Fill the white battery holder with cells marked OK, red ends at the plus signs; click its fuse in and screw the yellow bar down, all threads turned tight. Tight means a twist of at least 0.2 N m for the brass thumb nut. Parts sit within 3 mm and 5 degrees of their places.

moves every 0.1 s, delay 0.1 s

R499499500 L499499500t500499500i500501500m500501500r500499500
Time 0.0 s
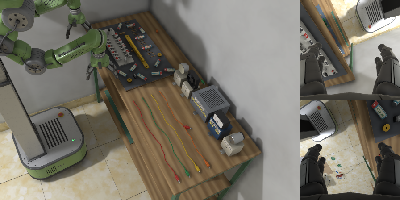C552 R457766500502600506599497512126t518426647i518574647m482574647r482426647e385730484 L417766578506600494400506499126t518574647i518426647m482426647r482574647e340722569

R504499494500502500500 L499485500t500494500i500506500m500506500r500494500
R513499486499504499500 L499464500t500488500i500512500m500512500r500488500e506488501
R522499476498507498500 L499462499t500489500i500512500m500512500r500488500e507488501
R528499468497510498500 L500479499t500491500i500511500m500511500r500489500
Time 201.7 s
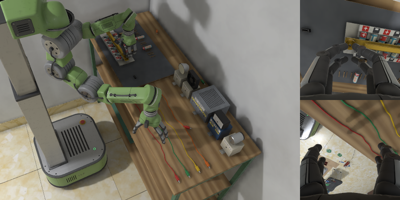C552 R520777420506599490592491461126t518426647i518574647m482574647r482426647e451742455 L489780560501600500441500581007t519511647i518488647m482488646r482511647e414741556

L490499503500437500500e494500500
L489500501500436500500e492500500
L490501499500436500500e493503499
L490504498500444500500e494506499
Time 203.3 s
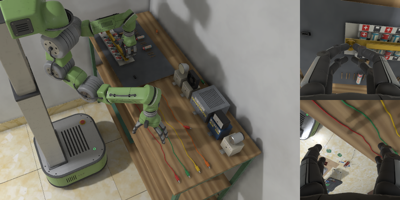C552 R520777420506599490592491461126t518426647i518574647m482574647r482426647e451742455 L489782560500600500447500585006t518513647i518491645m482488646r482511647e414735556

L498508491500565500500i500494504
L496509491500565500500t499496500i500493504
L494509492500565500500i500493504
L492509493500565500500t499497499i500493504
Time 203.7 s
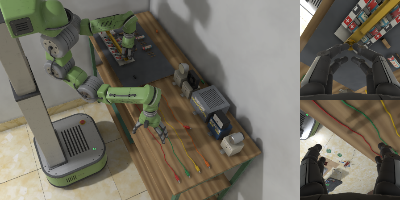C552 R520777420506599490592491461126t518426647i518574647m482574647r482426647e451742455 L489782556500600500543500590006t519512647i518491646m482488646r482511647e413731555

L491509494499565500500t499497499i500492504
L489509496499565500500t499497498
L488509498499565500500e488506500
L488509500499565500500i500492504e489509500
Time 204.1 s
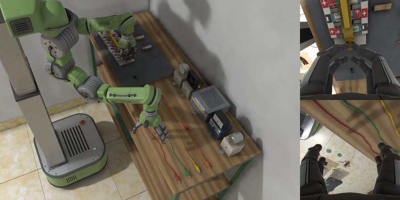C552 R520777420506599490592491461126t518426647i518574647m482574647r482426647e451742455 L487782553500600500594500533006t518511647i518490646m482488646r482511647e410728554

L488509502499565501500e490509501
L489509504499565501500i500492504e491507501
L490509507499565501500t500498499i500492504e492507502
L491509509499565501500t501498499i500492504e494505502
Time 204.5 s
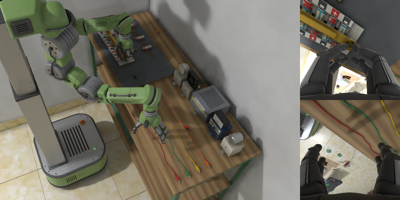C552 R520777420506599490592491461126t518426647i518574647m482574647r482426647e451743455 L483782554500600501578500438006t518511647i518489646m482488646r482511647e407730554

L494509510499565502500e496504503
L496509510499565502500i500491504e499503503
L498509511499565502500e501502503
L500509510499557502500t500499499
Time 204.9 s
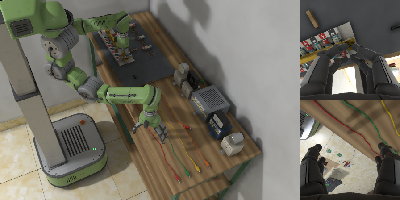C552 R520777420506599490592491461126t518426647i518574647m482574647r482426647e451743455 L481782557501600501500501400006t518511646i518489646m482488646r482511647e405731555

L500509506499535502500
L499509503500514502500
Li500490505
Lt500498500
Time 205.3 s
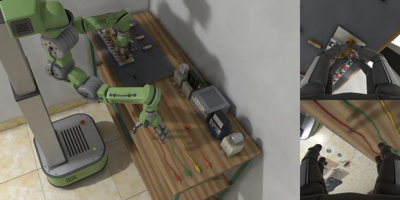C552 R520777420506599490592491461126t518426647i518574647m482574647r482426647e451743455 L482782560501600501450501413006t518512646i518490646m482488646r482511647e405729556

L498507500i500489505
L498501500
L498497499499494501500i500489505
L497497497499471501500i500489504
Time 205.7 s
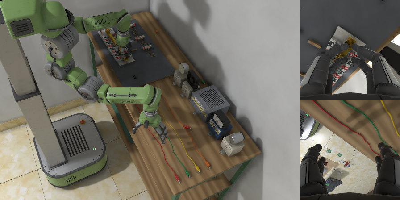C552 R520777420506599490592491461126t518426647i518574647m482574647r482426647e451743455 L481781559500600501450501413006t518510646i518488647m482488646r482511647e405729556

L497499494500450501500t500501500
L498500491500439500500i500503498
L500499490500437500500i500508496
L502499491500437500500i500509496
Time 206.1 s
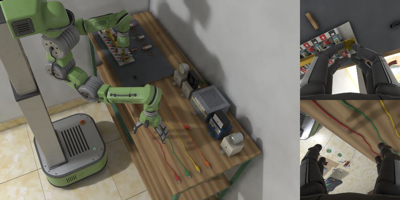C552 R521777420506599490592491461126t518426647i518574647m482574647r482426647e451743455 L481781557499600500506500400015t518511646i518480650m482488646r482511647e405732555

L504500492500436500500
L506500494500436500500
L507500496500437500500
L508499498500437500500
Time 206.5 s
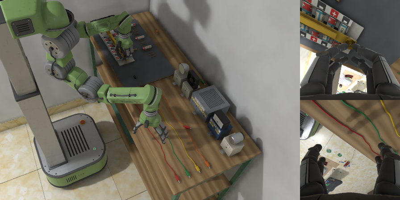C552 R521777420506599490592491461126t518426647i518574647m482574647r482426647e451743455 L483781553499600500588500452007t518511646i518488647m482488646r482511647e408737554

L508499499500437500500
L508499501500437499500
L507500504500437499500e508505501
L506500506500437500500e507501502
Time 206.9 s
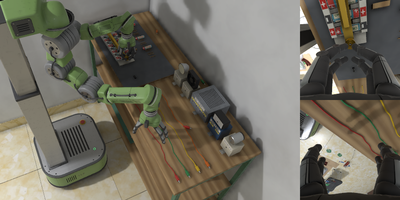C552 R520777420506599490592491461126t518426647i518574647m482574647r482426647e451743455 L487781553500600500592500539007t518511646i518488647m482488646r482511647e413741554

L505500507500437500500e507500502
L504500509500436500500e505501503
L501499510500436500500
L499499510500436500500e501502503
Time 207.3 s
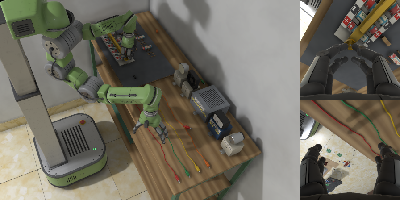C552 R520777420506599490592491461126t518426647i518574647m482574647r482426647e451743455 L490781556500600500527500596007t518511646i518488647m482488646r482511647e415741555

L498499509500437499500e498500503
L495500509500437500500e497499503
L493500508500437500500e496500502
L492499506500437500500e496501502
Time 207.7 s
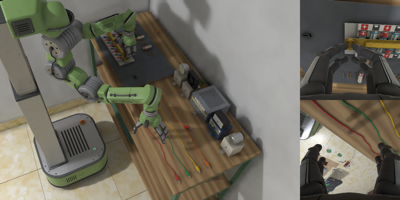C552 R520777420506599490592491461126t518426647i518574647m482574647r482426647e451743455 L489781560500600500450500587007t518511646i518488647m482488646r482511647e415741556

L491499505500437500500e494501501
L489500503500437500500e492500501
Re500500500 L489500501500437500500e491498500
L489501499500436500500e493502499
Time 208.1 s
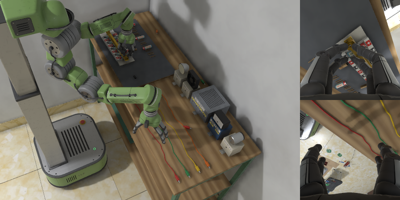C552 R521777420506599490592491461126t518426647i518574647m482574647r482426647e451742455 L486781562500600501400500505007t518511646i518488647m482488646r482511647e413742557

L491503498500444500500e494507499
Re500498500 L494508498500466500500e496509499
L498509500500495500500
L502509503500528500500
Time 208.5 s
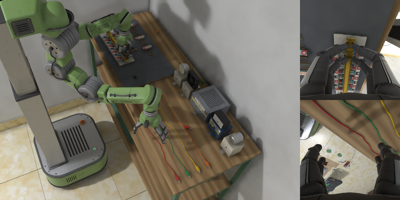C552 R520777420506599490592491461126t518426647i518574647m482574647r482426647e451742455 L483782561500600500416500445006t518512647i518490645m482488646r482511647e410743556

L505508503500552501500i500498502
L507508502501562501500
L508508500501564501500
L508508498501565501500i500497503
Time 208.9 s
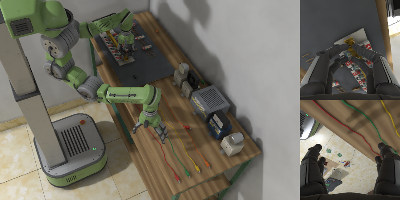C552 R520777420506599490592491461126t518426647i518574647m482574647r482426647e451742455 L486782562501600500401501511006t519512646i518490645m482488646r482511647e411741557

L507508496501565501500
L505508494501565500500
L504509493501566500500i500495504
L502509492501565500500t500497500i500494504
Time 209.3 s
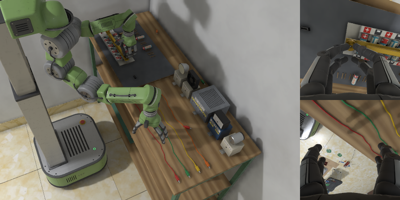C552 R520777420506599490592491461126t518426647i518574647m482574647r482426647e451742455 L489782560500600500438500578006t519513647i518491645m482488646r482511647e414737556

L501509491500565500500
L499509492500564499500t499496500i500492504
L497509491500565499500
L495509491500565499500t499496499i500492504
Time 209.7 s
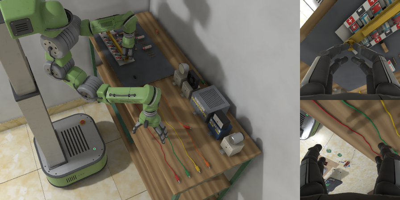C552 R520777420506599490592491461126t518426647i518574647m482574647r482426647e451742455 L489782556500600500533500595006t519512647i518491646m482488646r482511647e414733555

L493509492500565500500i500492504
L491509493499565500500t499497499
L490509495499565500500i500491504
L489509497499565500500t499497499
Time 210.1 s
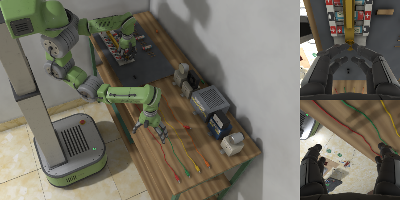C552 R520777420506599490592491461126t518426647i518574647m482574647r482426647e451742455 L487782553500600500594500533006t519511647i518490646m482488646r482511647e411730554

L488510499499565500500e489503500
L488509502499565500500e490508501
L489509505499565501500i500492505e491509501
Re500499500 L490509507499565501500t500499499i500491505e493509502
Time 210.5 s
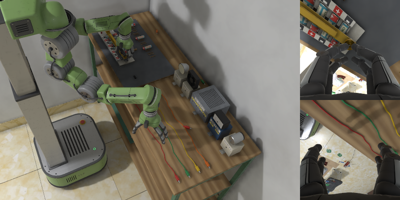C552 R520777420506599490592491461126t518426647i518574647m482574647r482426647e451742455 L484782553500600501585500447005t518510647i518489646m482488646r482511647e407729554

L492509509499566501500e494506502
L494510510499565501500t500500499e496504503
L496510511499565502500e499501503
L499510511499565502500e501501503
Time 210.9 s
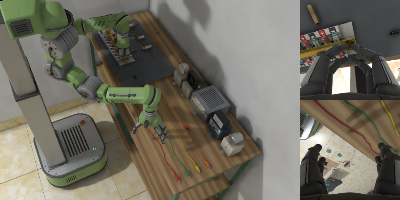C552 R520777420506599490592491461126t518426647i518574647m482574647r482426647e451742455 L481782557501600501511501401005t518510646i518489646m482488646r482511647e405731555

L501510510500558502500e502500502
L501510506500535502500t501500500i500490505e502501502
L500509502499514502500i500489505
Li500488505
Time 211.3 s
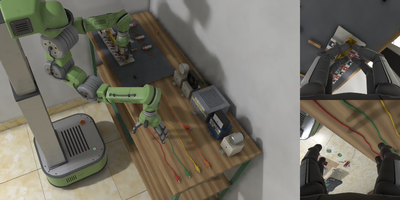C552 R520777420506599490592491461126t518426647i518574647m482574647r482426647e451742455 L482782560501600501450502413005t518512646i518491646m482488646r482511647e405730556

Lt500499500i500487505
L499507500
L499502500i500486505
L498497499500494502500
L498497496500473501500i500486505
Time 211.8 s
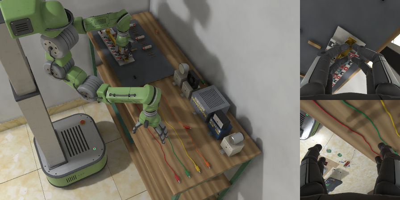C552 R520777420506599490592491461126t518426647i518574647m482574647r482426647e451742455 L482782560501600500449501414005t519511646i518490646m482488646r482511647e405730556

L498499493500454501500
L498499492500444500500t500501500i500504498
L499499491500442500500i500510496
L500500491500442500500i500510496
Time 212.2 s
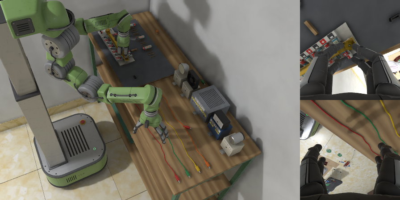C552 R521777420506599490592491461126t518426647i518574647m482574647r482426647e451742455 L481781557499600500502500400017t519511646i518478651m482488646r482511647e406732555

L503500492500442500500i500506498
L505501494500442500500i500503499
L505503496500449500500
L503508498500469500500
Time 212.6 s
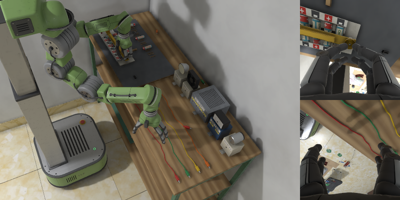C552 R520777420506599490592491461126t518426647i518574647m482574647r482426647e451742455 L482781554499600500567500426009t519512646i518487647m482488646r482511647e408736554

L499510500500495500500
L494510502499525500500
L492509504499546501500
L493509507499556501500
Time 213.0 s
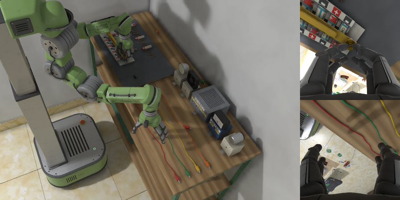C552 R520777420506599490592491461126t518426647i518574647m482574647r482426647e451742456 L483782554500600500583500444007t519512646i518489645m482488646r482511647e408738554

L494509508499558501500t499500501i500499503
L496508510499558501500
L497508510500558501500i500497504
L498508509500558502500i500495504
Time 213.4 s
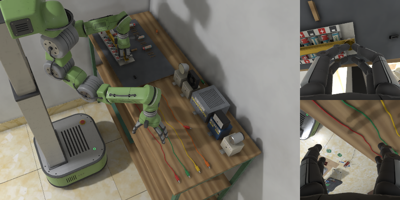C552 R520777420506599490592491461126t518426647i518574647m482574647r482426647e451742455 L482782556501600500520500402002t519510646i518492645m482488646r482511647e406734555

L498509508500551502500i500493504
L497509506500532502500i500492504
Lt499502501i500491504
Li500490504
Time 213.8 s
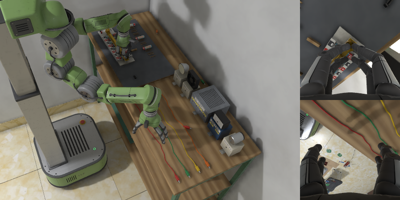C552 R520777420506599490592491461126t518426647i518574647m482574647r482426647e451742455 L482782559501600500457501410002t519511646i518493645m482488646r482511647e406731556

hold
L496507501i500489505
L496501501i500488505
L496497501500495502500i500487505
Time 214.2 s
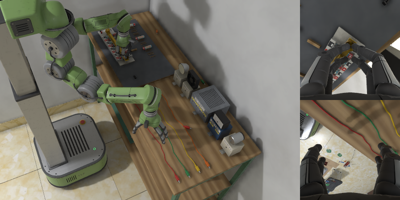C552 R520777420506599490592491461126t518426647i518574647m482574647r482426647e451742455 L482782559501600500455501411002t519511646i518493645m482488646r482511647e405731556

L496497499500478501500i500487504
L496498496500462501500t500500499
L496500493500454501500t501499499i500498500
L498500493500452500500i500506498
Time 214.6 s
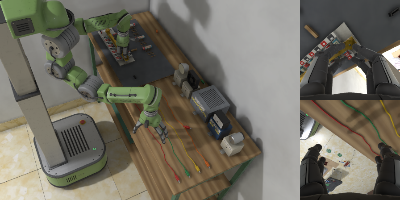C552 R521777420506599490592491461126t518426647i518574647m482574647r482426647e451742455 L481781558499600500490500401016t518512647i518480650m482488646r482511647e405732555

L500501493500451500500i500508497
L501502494500457500500
L501505497500475500500
L500509499i500503499
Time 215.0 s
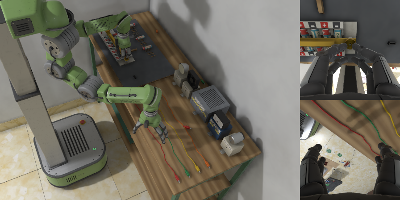C552 R520777420506599490592491461126t518426647i518574647m482574647r482426647e451742455 L481782555499600500550500414010t519511646i518486648m482488646r482511647e406735555

L498512501500499500500i500504499
L498514502500503501500t500501501i500505499
L497515503500514502500i500506499
L497514505499525502500i500507499
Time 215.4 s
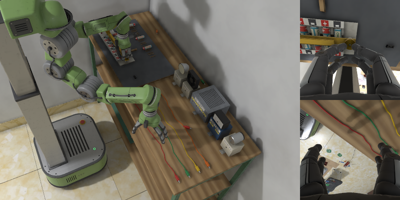C552 R520777420506599490592491461126t518426647i518574647m482574647r482426647e451742455 L482782555501600501551500414010t518510645i518485647m482488646r482511647e406737555

L496514506499531502500t500502502
L497514507499533503500i500509498
L498514507500534503500t500503503i500509498
L498514506500535503500i500510498
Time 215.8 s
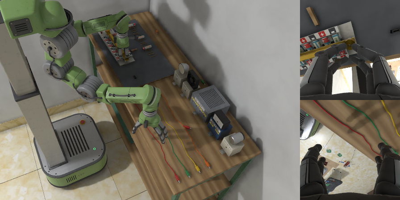C552 R520777420506599490592491461126t518426647i518574647m482574647r482426647e451742455 L481782557502600500512500401010t519511646i518485647m482488646r482511647e405735555

L498515506500535503500t499503503i500511498
L497515506500531503500
L496514503500519503500i500511498
Li500511497
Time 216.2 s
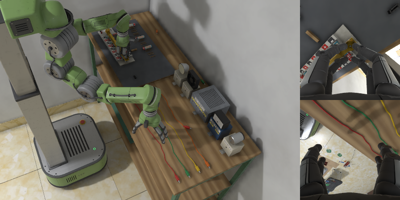C552 R520777420506599490592491461126t518426647i518574647m482574647r482426647e451742455 L482782559503600500470501405010t519512647i518486647m482488646r482511647e405733556

L496514500500503504500t498501501i500511497
hold
Lt497501501i500512496
L496512499t497504501i500508497m500497500r500504500
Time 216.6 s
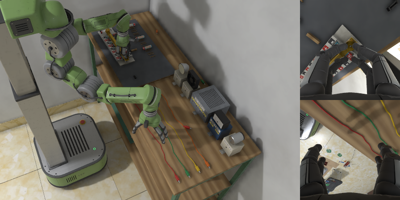C552 R520777420506599490592491461126t518426647i518574647m482574647r482426647e451742455 L482782559502600500468501405010t520513647i518487647m482488646r482511647e405733556

L496504499t497510500i500502497m500491500r500509500
L496496499t497518500i500494498m500486501r500514500
L496490499t498522500i500490498m500486501r500514500
L496481500500498499500t501511499i500488498m500490500
